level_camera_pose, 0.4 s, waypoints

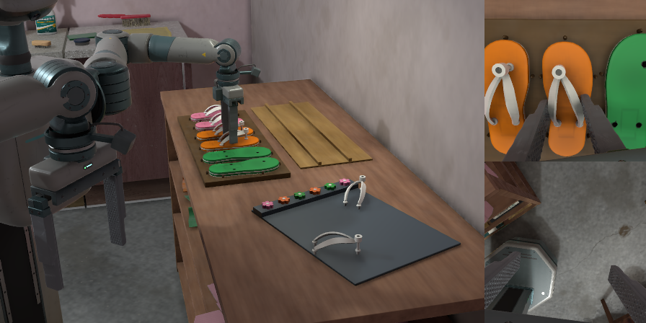R -244 504 863, 0 100 0, -49 0 -87, 128. L -58 705 1905, 0 100 1, 36 1 -93, 46. Base. Camera 753, -1 38 92, 100 3 0
R439626466500600500451500413128 L486676726500600501536501407046 B500500500

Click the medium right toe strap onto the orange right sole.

R440626467500600500451500413128 L485677726500600500536500407060
